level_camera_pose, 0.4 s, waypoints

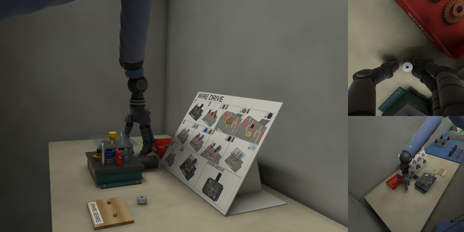R -137 301 1100, 0 100 0, 87 0 -49, 31, tips 0 -28 176, 15 26 178, -15 26 178. Camera 323, 0 14 99, 100 -3 0
R466575525500600500587500451031t500500500i500500500m500500500

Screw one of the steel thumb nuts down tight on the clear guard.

R466576525500600500587500451015t500511501i500490501m500490501
